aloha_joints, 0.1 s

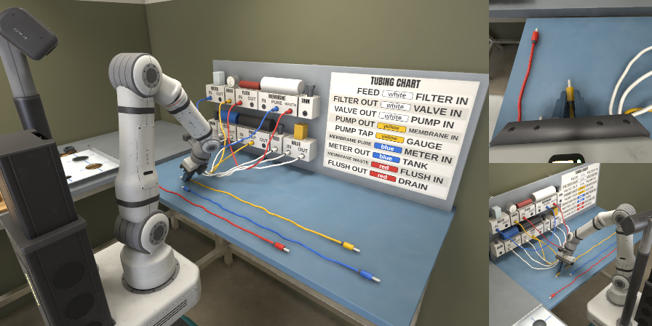R joints -13 4 134 51 50 -121, 376 208 16, -7 59 -80, 99 12 0, 13. Torso joints 280. Camera -255 -664 531, 68 61 -40, 66 -75 -2
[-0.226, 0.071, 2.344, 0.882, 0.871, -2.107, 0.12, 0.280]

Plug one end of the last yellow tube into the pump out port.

[-0.224, 0.066, 2.343, 0.877, 0.876, -2.101, 0.00, 0.281]
